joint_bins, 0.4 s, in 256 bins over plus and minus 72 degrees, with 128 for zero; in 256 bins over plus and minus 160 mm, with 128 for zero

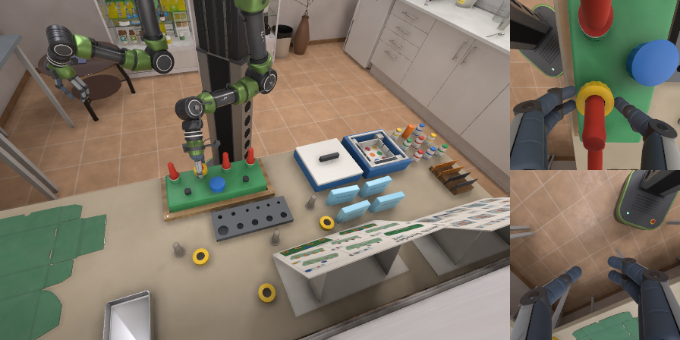R joints 20 -6 128 -29 -92 -141, 396 -390 212, 0 0 -100, -37 93 0, 37, tips 0 -28 146, 12 27 147, -12 26 147. L joints -14 -21 121 -32 -77 -124, 370 207 102, 0 -1 -100, 75 66 -1, 52, tips 0 35 145, 12 -34 146, -12 -34 146. Torso joints 773. Base. Camera 778 655 814, -56 -29 -78, -50 86 4

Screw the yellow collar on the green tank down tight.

128 128 128 128 128 128 76 128 128 128 128 128 128 128 128 128 127 141 117 121 83 179 94 128 124 128 128 132 128 128 132 128 128 128 128 128
